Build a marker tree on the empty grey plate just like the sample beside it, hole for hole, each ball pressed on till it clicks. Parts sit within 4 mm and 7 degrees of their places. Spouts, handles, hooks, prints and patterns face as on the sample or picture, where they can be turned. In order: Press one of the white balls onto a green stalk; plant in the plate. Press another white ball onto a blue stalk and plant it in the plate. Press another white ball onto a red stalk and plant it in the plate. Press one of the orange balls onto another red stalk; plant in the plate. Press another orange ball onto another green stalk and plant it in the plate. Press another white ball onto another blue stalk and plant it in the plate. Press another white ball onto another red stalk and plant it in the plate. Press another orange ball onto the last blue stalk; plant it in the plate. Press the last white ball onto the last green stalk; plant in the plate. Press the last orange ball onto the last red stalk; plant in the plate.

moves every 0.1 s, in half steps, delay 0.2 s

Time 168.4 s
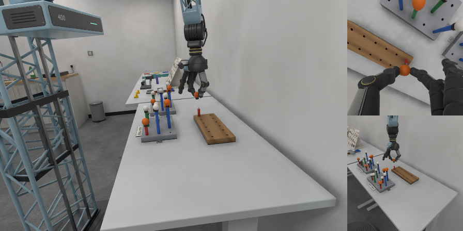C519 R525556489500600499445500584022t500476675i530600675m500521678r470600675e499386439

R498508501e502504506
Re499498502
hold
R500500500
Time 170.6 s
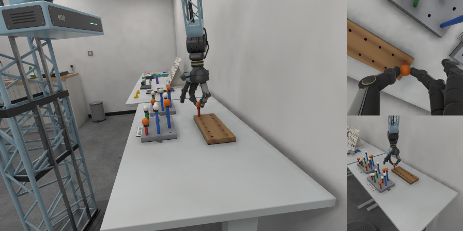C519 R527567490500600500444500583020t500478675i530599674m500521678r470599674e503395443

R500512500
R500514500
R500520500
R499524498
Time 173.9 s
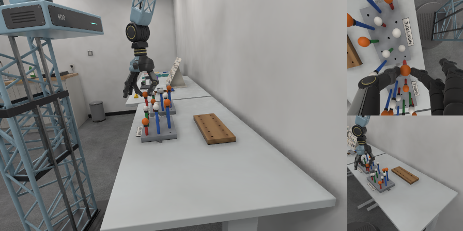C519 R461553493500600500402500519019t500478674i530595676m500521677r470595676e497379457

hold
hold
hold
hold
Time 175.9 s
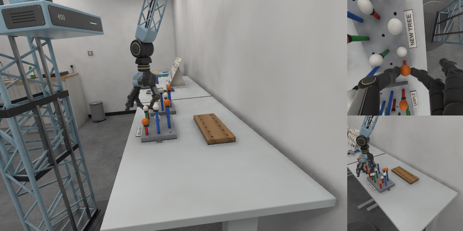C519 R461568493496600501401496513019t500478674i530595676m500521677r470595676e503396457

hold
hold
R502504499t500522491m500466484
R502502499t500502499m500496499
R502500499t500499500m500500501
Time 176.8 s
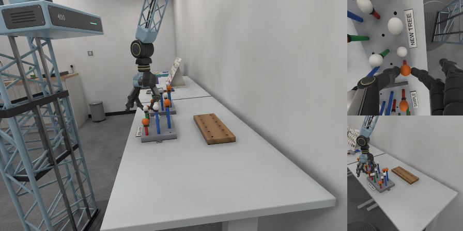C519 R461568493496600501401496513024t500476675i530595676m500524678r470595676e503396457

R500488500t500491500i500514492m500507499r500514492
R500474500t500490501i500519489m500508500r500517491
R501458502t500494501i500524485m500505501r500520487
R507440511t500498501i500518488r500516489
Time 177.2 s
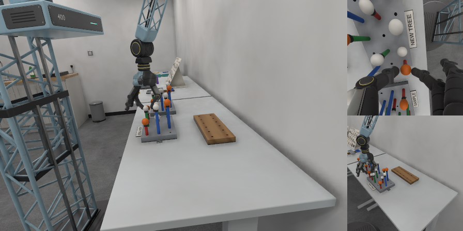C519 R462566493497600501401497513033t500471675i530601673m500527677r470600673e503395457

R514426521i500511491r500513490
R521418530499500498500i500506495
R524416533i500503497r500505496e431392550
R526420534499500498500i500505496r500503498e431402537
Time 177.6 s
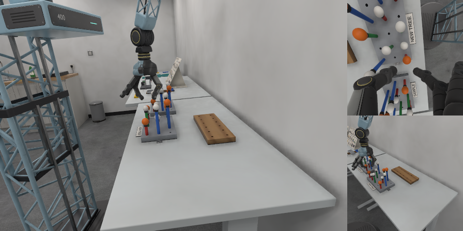C519 R464553496497600501401497514040t500467676i530621660m500531678r470621660e496380461

R525424532499500498500i500503497e429412536
R525428532499500498500e438424515
R526428534499500498500e453440486
R522438527499500498500e469456469
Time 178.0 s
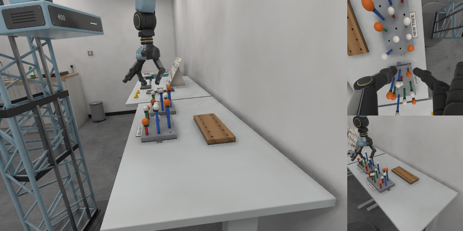C519 R469536503499600500401499514040t500467676i530624658m500531678r470624658e482358469

R515452519r500502498
R509472512
R506488507
hold
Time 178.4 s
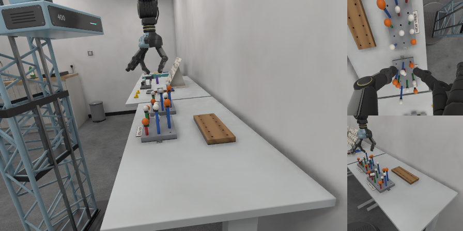C519 R473524509500600500401500513040t500467676i530625657m500531678r470623659e474348465

Rr500503497
hold
hold
hold
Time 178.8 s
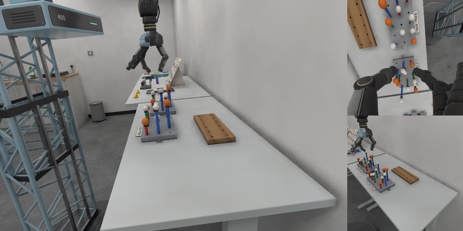C519 R474523509500600500401500514040t500467676i530625657m500531678r470623659e474347463

hold
hold
hold
hold
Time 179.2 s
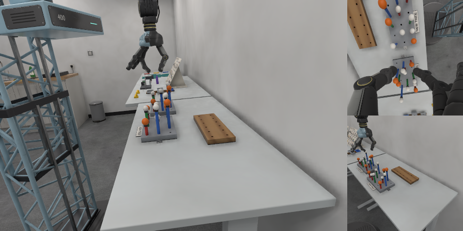C519 R474523509500600500401500514040t500467676i530625657m500531678r470622659e474347463

hold
hold
hold
hold
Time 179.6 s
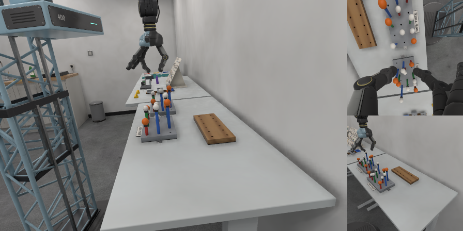C519 R474523509500600500401500514040t500467676i530625657m500531678r470622659e474347463

done
